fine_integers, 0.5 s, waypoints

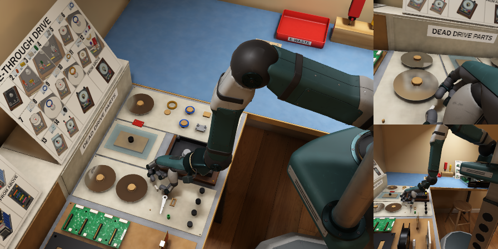R 310 490 21, -18 51 -84, 90 44 6, 12, tips 17 28 107, 18 66 108, 6 43 74. Base. Camera -340 606 1145, 59 -19 -79, -31 -95 0
30984,48988,2072,-13893,-22637,-4818,1168,1714,2774,10668,1762,6578,10832,618,4304,7387,0,0,0

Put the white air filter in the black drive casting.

31090,48881,2137,-11298,-27167,-2276,1143,1708,2769,10668,1759,6573,10824,617,4311,7405,16,0,1
